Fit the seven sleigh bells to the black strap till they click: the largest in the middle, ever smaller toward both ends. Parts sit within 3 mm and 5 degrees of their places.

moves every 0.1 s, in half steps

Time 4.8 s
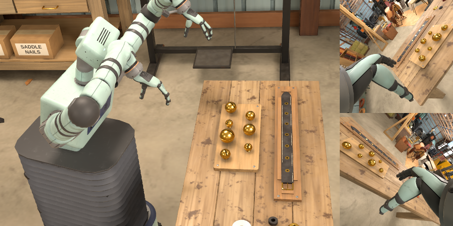C538 R461760606500600500593500463081t513490603i518589604m503590605e415720544 L502757700500600500407500538081t513510603i518411604m503410605e453758761

R497498498 L496496499
hold
hold
R497496500
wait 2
R496498492
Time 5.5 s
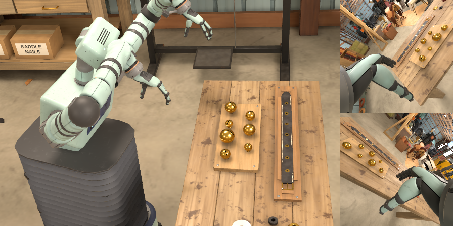C538 R461760606500600500593500463081t513490603i518589604m503590605e415720544 L502757700500600500407500538081t513510603i518411604m503410605e453758761

R494498465
R491498433
R488498407 L497496498
R488496397
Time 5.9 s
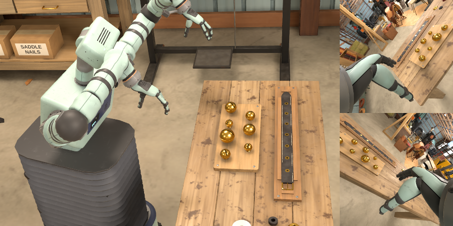C538 R460760590500600500593500463081t513490603i518589604m503590605e407724534 L502757700500600500407500538081t513510603i518411604m503410605e453758761

R488496407
R491498427
R493498460
hold
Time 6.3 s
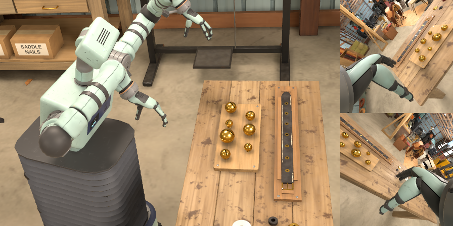C538 R459760578500600500593500463081t513490603i518589604m503590605e395730525 L502757700500600500407500538081t513510603i518411604m503410605e453758761

R498498499
hold
hold
hold
R496494499
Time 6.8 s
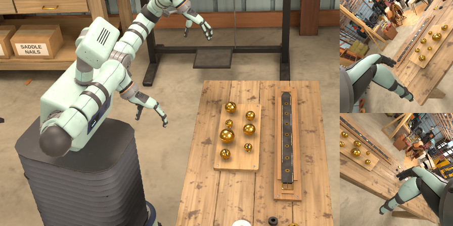C538 R459760577500600500593500463081t513490603i518589604m503590605e395730525 L502757700500600500407500538081t513510603i518411604m503410605e453758761

hold
R496496499
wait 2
R497496500 L496494499
R494484501e500492500 L494484501e497486500
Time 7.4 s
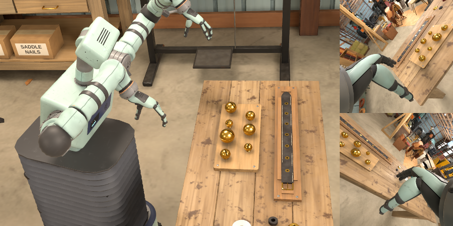C538 R459759577500600500593500463081t513490603i518589604m503590605e395729525 L502757700500600500407500538081t513510603i518411604m503410605e453758761

R492466501500500497500e495476504 L492468501500500497500e489466504
R492452501e491460505 L490452503e481446505
R492446501e491452508 L492444501e480434503
R497446500e491452508 L496446499e482432501
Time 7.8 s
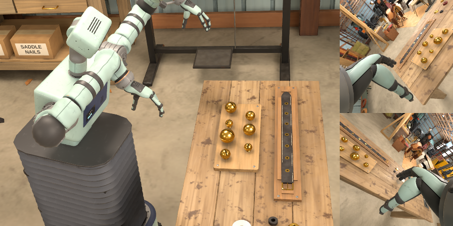C538 R457748578501600500593499463081t513490603i518589604m503590605e393721527 L501746701501600500407501538081t513510603i518411604m503410605e450748762

R501456498e494456508 L498456499e482438504
R501460498e492458507 L501458498e482440504
R500464497e491460505 L500462497e482442504
R498464499e494462505 L498464499e483442502
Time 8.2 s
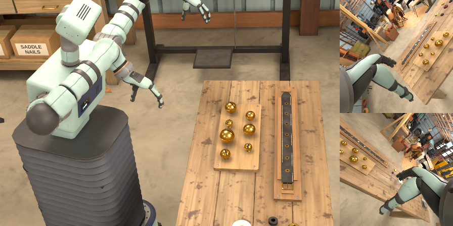C538 R458740578501600500593499463081t513490603i518589604m503590605e390711528 L501738701501600500407501538081t513510603i518411604m503410605e446734763

R498464499500500500500e495460506 L498464499500500500500e483440502
R501474498e495462504 L500472497e483444502
R502492497 L501488498500500500500e490468503
R501500496502500501500 L501500498
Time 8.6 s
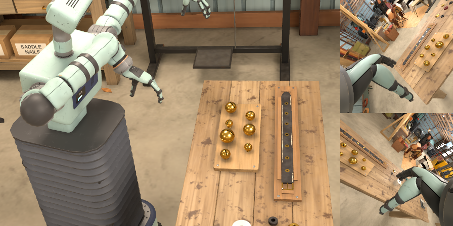C538 R458736578500600500593500463081t513490603i518589604m503590605e389704529 L502734700500600501407500538081t513510603i518411604m503410605e442723763

hold
hold
hold
R493494502
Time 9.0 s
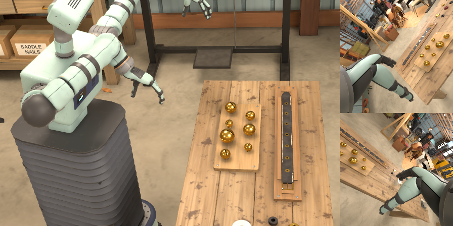C538 R459736577500600500593501463081t513490603i518589604m503590605e389704529 L503734700500600501407500538081t513510603i518411604m503410605e443724763

B505495494
B514486483
R501500488500500500500 B525477471
B533468461
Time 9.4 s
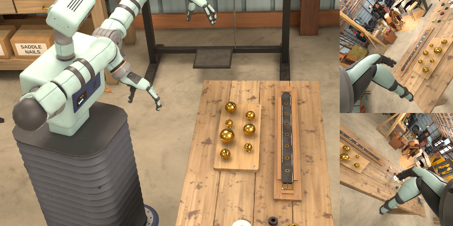C538 R457735564500600499590500457081t513490603i518589604m503590605e386705521 L509734684501600500410501544081t513510603i518411604m503410605e451723752

B539462454
B541460452
B540461452
R493492512 B536464456
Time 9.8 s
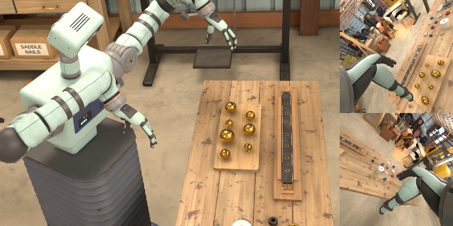C538 R454737526500600500583501444081t513490603i518589604m503590605e377704497 L522734637500600501417500556081t513510603i518411604m503410605e474723717

B529471464
L493494509 B520480476
B510490488
hold
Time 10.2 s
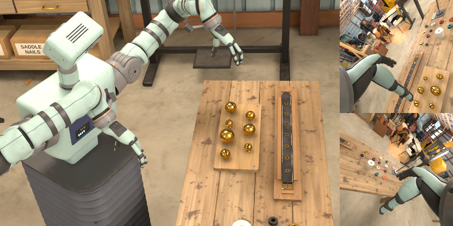C538 R449737511500600501579500439081t513490603i518589604m503590605e370704485 L524734618501600501421500561081t513510603i518411604m503410605e484724696

hold
hold
hold
hold
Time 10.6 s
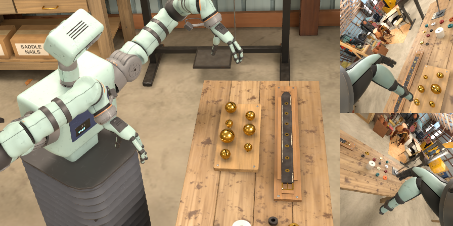C538 R450736514500600500579500439081t513490603i518589604m503590605e370704485 L525734621500600500421500561081t513510603i518411604m503410605e484724697

R496500492
hold
hold
hold
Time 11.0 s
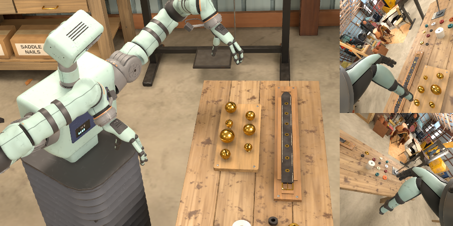C538 R450736513500600500579500439081t513490603i518589604m503590605e370704485 L524734620500600500421500561081t513510603i518411604m503410605e484724696

hold
L503508502502498501500
L515540514503488502500
L529590528506474505500e514560511
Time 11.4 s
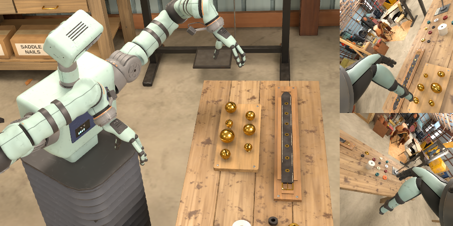C538 R450736513500600500579500439081t513490603i518589604m503590605e370704485 L527741622499600502417498556081t513510603i518411604m503410605e485726697

L535640537511464506500e520592510
L526676532512460504500e519620507
L503686515509460502500e512636497
L477674490502466497500e504644485
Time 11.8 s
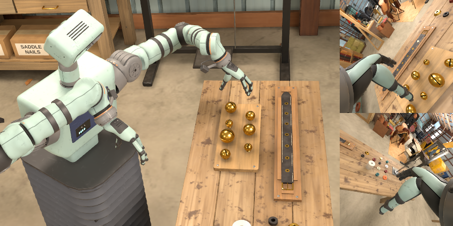C538 R450736513500600500579500439081t513490603i518589604m503590605e370704485 L531779627494600507405492529081t513510603i518411604m503410605e488752699

L457642467496474492500e496634476
L450602456490482490500e491612473
L457562461489488491500e490580474
L472530478492494497500e492544484
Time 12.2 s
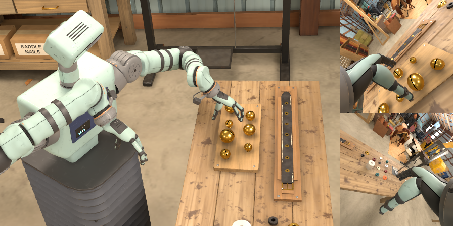C538 R450736513500600500579500439081t513490603i518589604m503590605e370704485 L522800619500600501401500517081t513510603i518411604m503410605e486776694

hold
L497498500500500500500
hold
hold
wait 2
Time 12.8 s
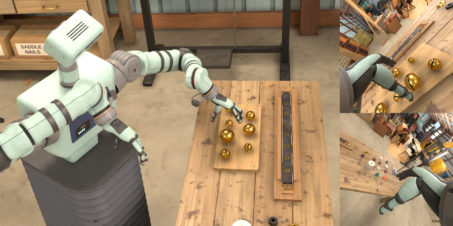C538 R450736513500600500579500439081t513490603i518589604m503590605e370704485 L522800618500600500401500516081t513510603i518411604m503410605e486778693

L497494500
L496492502
hold
L497496500
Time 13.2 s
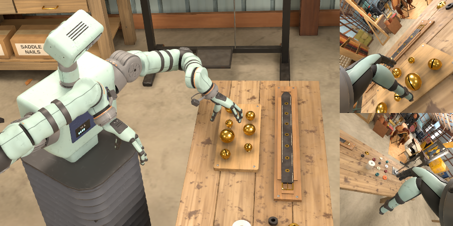C538 R450736513500600500579500439081t513490603i518589604m503590605e370704485 L522800619500600500401500517081t513510603i518411604m503410605e486777693

hold
Lm500501500
L497520500t500494501i500506501m500506500
L498558499t500489501i500511501m500512500
L497574500t500489501i500512501m500512500
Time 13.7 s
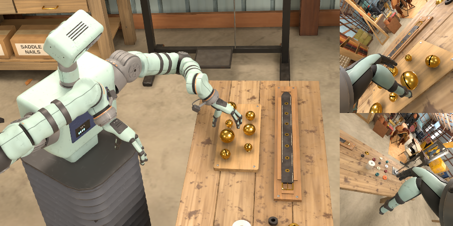C538 R450736513500600500579500439081t513490603i518589604m503590605e370704485 L522806618500600500401500517076t513505604i518417605m503416605e483782693

L497566500t500488500i500511500m500512500
L497550500t500489500i500511500m500512500
L497532500t500489500i500510500m500510500
L496516499t500496500i500502500m500501500
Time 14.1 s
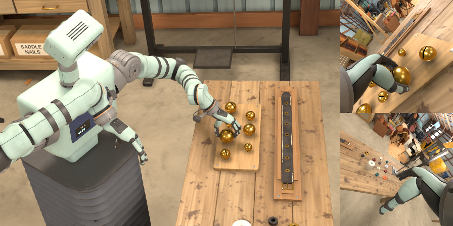C538 R450736513500600500579500439081t513490603i518589604m503590605e370704485 L522818618500600500401500517051t513493605i518429606m503429605e478789693

Lt500493500i500503500m500501500
L497502500t501490500i500505500m500503500
hold
Lt501489499i499508499m500506499
hold
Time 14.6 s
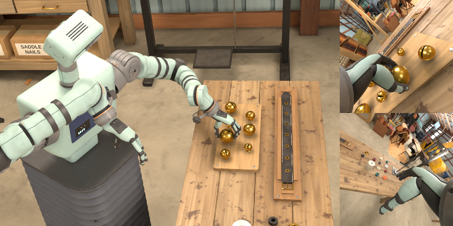C538 R450736513500600500579500439081t513490603i518589604m503590605e370704485 L522819618500600500401500517050t513492605i518429605m503428605e478789693

hold
Li500507500
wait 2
L497486500
L499472502
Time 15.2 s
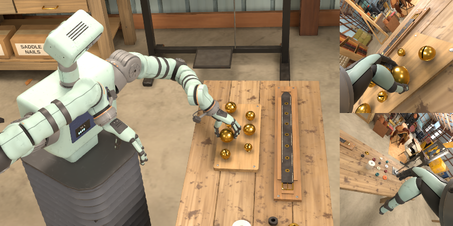C538 R450736513500600500579500439081t513490603i518589604m503590605e370704485 L522817618500600500401500517050t513492604i518429605m503429605e478789693

L509454502e518486493
L523442500
L544446501
L564456502
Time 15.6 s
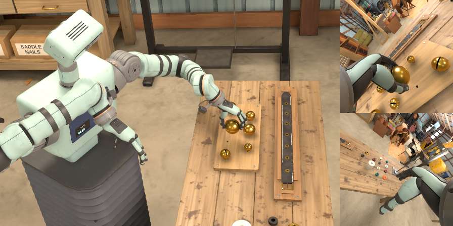C538 R450736513500600500579500439081t513490603i518589604m503590605e370704485 L529807619499600500401499517050t513492604i518429605m503429605e483784692

L577470501
L582482502
L582492502
L579498503
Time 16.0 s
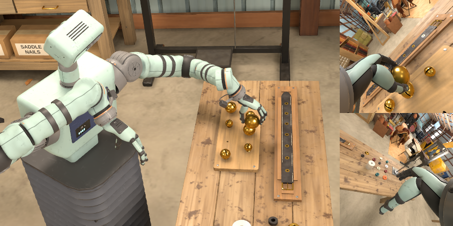C538 R450736513500600500579500439081t513490603i518589604m503590605e370704485 L548805619499600500401499517050t513492604i518429605m503429605e489782686

L579502503
L582508502
L580514501
L577518501
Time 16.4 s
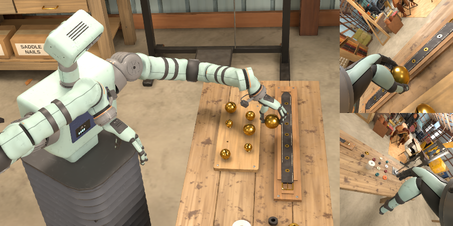C538 R450736513500600500579500439081t513490603i518589604m503590605e370704485 L566807620499600500401499517050t513492604i518429605m503429605e494782678

L569524503
L557530501
L537528501
L520524500
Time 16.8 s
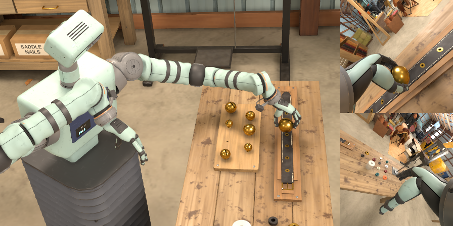C538 R450736513500600500579500439081t513490603i518589604m503590605e370704485 L577814620499600500401499517050t513492604i518429605m503429605e498783671

L506512499
Lt499489500m501505500
hold
hold
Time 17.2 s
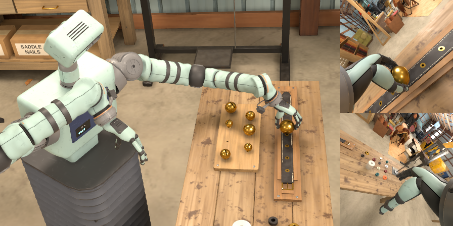C538 R450736513500600500579500439081t513490603i518589604m503590605e370704485 L578815620500600500401500516051t512492605i518430605m504429605e498783670

L497496500
hold
hold
L499498502
L499500502
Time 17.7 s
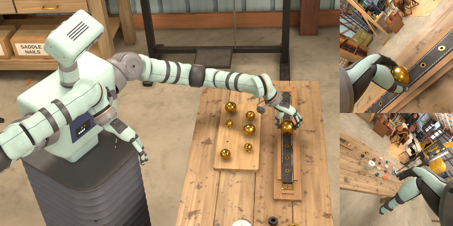C538 R450736513500600500579500439081t513490603i518589604m503590605e370704485 L578816620500600500401500517051t512492605i518430605m504429606e497783670

L497500500t501489499i499506500
L497502500
L498506499
L498504499
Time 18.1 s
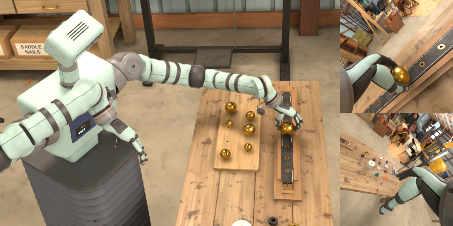C538 R450736513500600500579500439081t513490603i518589604m503590605e370704485 L578817620500600500401500517051t512492605i518429606m504429606e497784670

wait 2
L497498500t501494500i500503500m500502500
Lt500501500i500501500m500501500
Li500499500m500499500
Lt500502500i500498500m500498500
Lt500502500i500497500m500497500
Lt500503500i500497500m500497500
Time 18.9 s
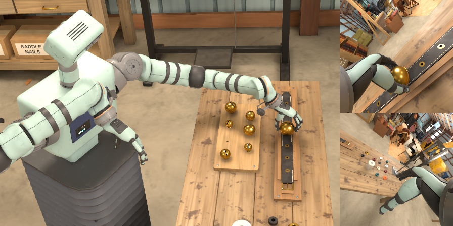C538 R450736513500600500579500439081t513490603i518589604m503590605e370704485 L578818620500600500401500517056t512495605i518427606m503426606e497784670

Lt500504500i500496500m500495500
Li500496500
Lm500498500
hold
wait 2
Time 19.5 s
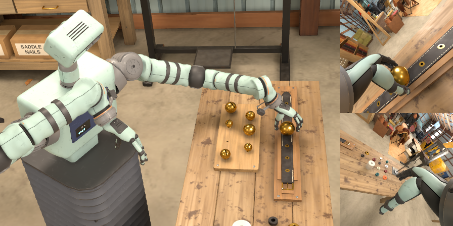C538 R450736513500600500579500439081t513490603i518589604m503590605e370704485 L578818620500600500401500517064t512499605i518423606m503423606e497784670

L497488500
L497476500
L491464505
L479452514
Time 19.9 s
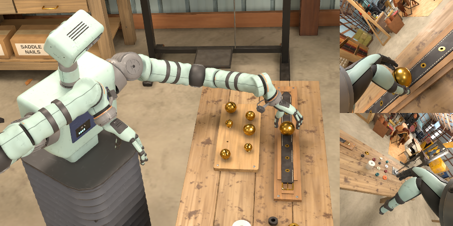C538 R450736513500600500579500439081t513490603i518589604m503590605e370704485 L578814621500600500401500516064t512499605i518423606m503423606e497783671

L463450532
L445458548
L432470559e461492573
L425478564e451494576
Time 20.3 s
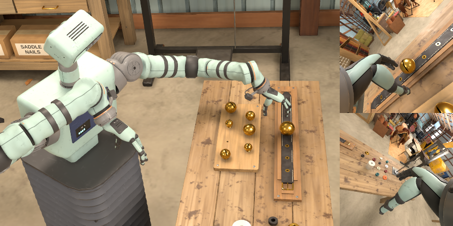C538 R450736513500600500579500439081t513490603i518589604m503590605e370704485 L567805630500600500401500516064t512499605i518423606m503423606e492780684

L424486565
L425492564
L424498565
L424502565e426506557
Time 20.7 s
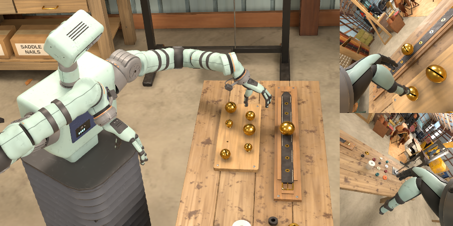C538 R450736513500600500579500439081t513490603i518589604m503590605e370704485 L553804642501600500401501517064t512499605i518423606m503423606e477778701

L427506565e421516547
L428512563
L433518557
L442520549
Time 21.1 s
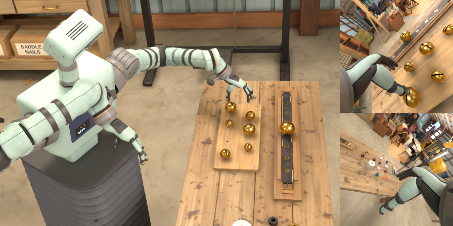C538 R450736513500600500579500439081t513490603i518589604m503590605e370704485 L535807657500600500401500517064t512499605i518423606m503423606e459782710

L458522535
L476522522
L487516510500500500500
L494506505
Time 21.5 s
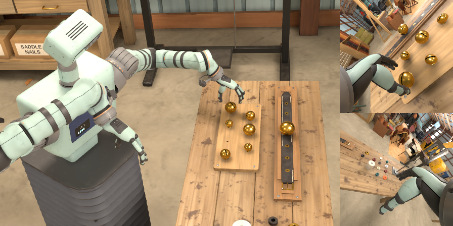C538 R450736513500600500579500439081t513490603i518589604m503590605e370704485 L529812663500600500401500517064t512499605i518423606m503423606e450785712

hold
hold
L498518499t500498500i500502500m500502500
L497538498t500493500i500507500m500508500
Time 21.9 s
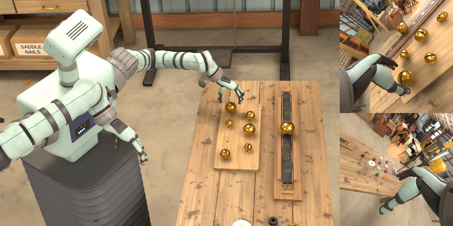C538 R450736513500600500579500439081t513490603i518589604m503590605e370704485 L529814663500600500401500517063t512499605i518423606m503423606e449786711

L496536499t500489500i500511500m500512500
L497522500t500489500i500511500m500512500
L499510502t500490500i500510500m500505500e496514492
Lt500502500i500505500m500499500
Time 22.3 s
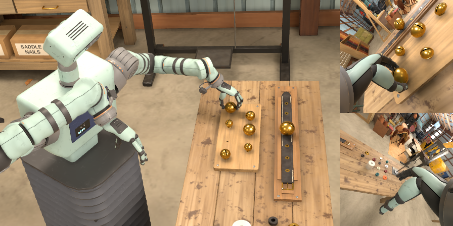C538 R450736513500600500579500439081t513490603i518589604m503590605e370704485 L529820663500600500401500517043t512489605i518434606m503433606e447790709

Lt500499499i500502499m500502499
L497498500t501494499i500504499m500504499
Lt501488499i499506499m500505499
Lt501490499
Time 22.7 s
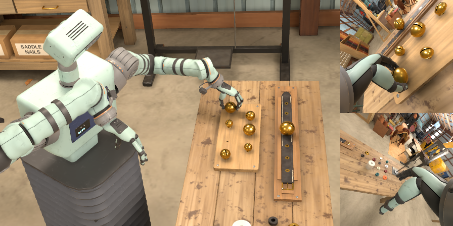C538 R450736513500600500579500439081t513490603i518589604m503590605e370704485 L529820663500600500401500517042t513489604i518434605m503434605e447790709

Lt501489499i499508499m500506499
Lt500489499i500508499
L497494500
L497484500
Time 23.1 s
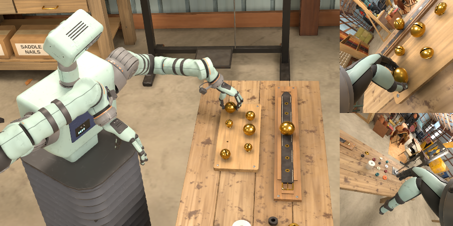C538 R450736513500600500579500439081t513490603i518589604m503590605e370704485 L529820663500600500401500517041t513488604i518435605m503434605e447790709

L500472497
L510458493
L527448485
L548450474
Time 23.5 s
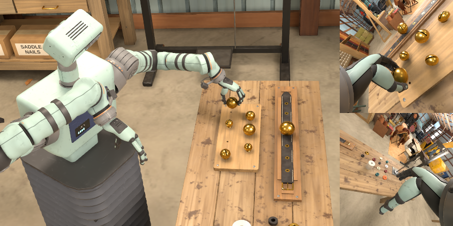C538 R450736513500600500579500439081t513490603i518589604m503590605e370704485 L532812661500600500401500517041t513489605i518435605m503435605e453785710

L561460466
L569472463
L571480461e579488460
L572486459e573496455
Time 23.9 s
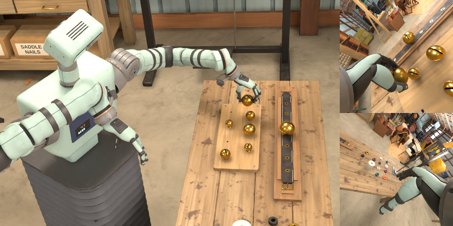C538 R450736513500600500579500439081t513490603i518589604m503590605e370704485 L548806653499600500401499517041t513489605i518435605m503435605e470780705

L572490459e568496451
L573496461e563498445
L573502461e558504438
L572508459
